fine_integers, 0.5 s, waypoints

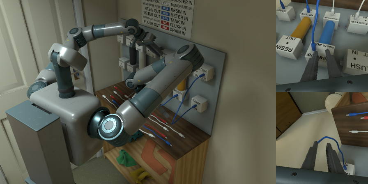R 463 -258 267, 24 -66 -71, 69 63 -35, 25. L 762 -25 465, 56 -38 -74, 16 92 -35, 21. Base. Camera -459 -746 1042, 69 50 -52, 58 -81 -2
46268,-25756,26720,8675,23775,-7914,2464,76206,-2454,46469,556,24652,-5193,2125,0,0,0

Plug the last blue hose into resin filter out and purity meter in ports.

41358,-24329,22851,12344,22144,-8117,2164,75575,7108,43969,-4086,24624,-2282,2125,1,-3,-4
